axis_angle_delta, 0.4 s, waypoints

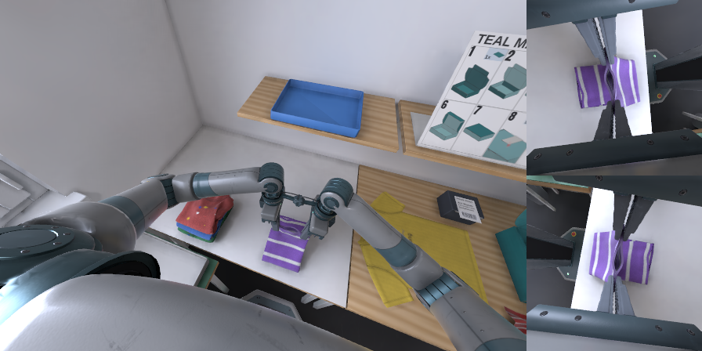R 421 -39 914, -11 14 -98, 99 2 -11, 5. L 420 68 914, -11 -14 -99, -99 -1 11, 5. Base. Head 18 52. Camera 127 24 1606, 58 19 -79, 31 -95 0

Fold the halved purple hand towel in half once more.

right position: 0.0 0.0 -0.1; rotation: -0.18 0.98 0.08 0.2; gripper: 0.3
left position: 0.0 0.0 0.0; rotation: 0.36 0.93 -0.04 0.3; gripper: 0.4
base: 0.0 0.0 0.0
